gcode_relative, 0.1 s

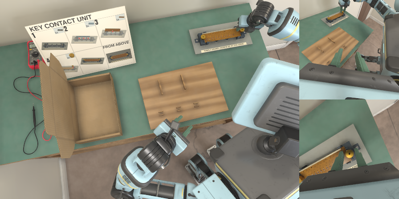R 609 -411 49, 19 -15 -97, -62 -78 0, 34. L 367 185 267, 14 -78 -61, -98 -18 0, 40. Base. Camera 353 355 1049, 20 -14 -97, -55 -83 1

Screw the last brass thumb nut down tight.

T1 G91 G1 X0.0 Y0.4 Z-0.2 A2.3 B2.5 C0.1 S33.5
